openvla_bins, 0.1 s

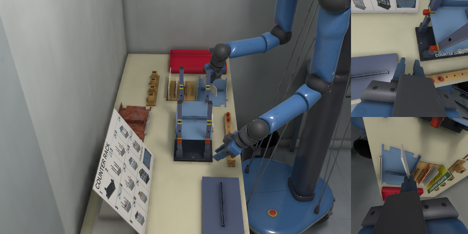R 168 -176 1959, -16 51 85, -92 23 -31, 2. L 172 151 1608, -59 47 66, 32 -61 73, 25. Base. Camera 1246, 0 -78 -63

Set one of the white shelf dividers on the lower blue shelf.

138 133 112 127 119 117 1 128 131 119 128 133 136 67 128 128 128
